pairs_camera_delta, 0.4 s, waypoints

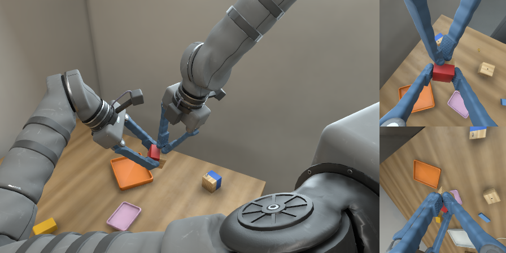R -59 45 756, -36 64 68, 68 68 -27, 1. L -94 70 766, 57 54 63, 3 74 -67, 38. Camera 672, 3 -81 -58

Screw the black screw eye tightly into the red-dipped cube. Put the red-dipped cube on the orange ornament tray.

R: position x=+0 y=+1 z=+1 rotation rx=+0.4 ry=+0.2 rz=-0.2 grip=+15 | L: position x=+0 y=+0 z=+0 rotation rx=-0.1 ry=+0.0 rz=+0.0 grip=-38
